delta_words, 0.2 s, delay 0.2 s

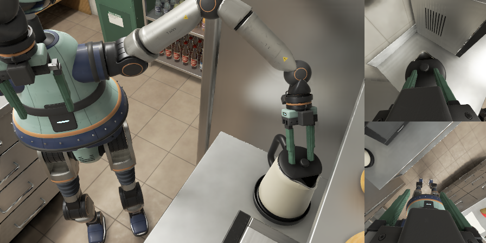R -274 445 421, 0 100 0, -97 0 -23, 80. L 322 692 471, 12 79 -60, -98 -1 -21, 44. Camera 1829, 0 75 66, 100 0 0

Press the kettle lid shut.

R right 1 near 1 tipaway 0 L left 12 up 39 away 29 tipaway 0 open 36
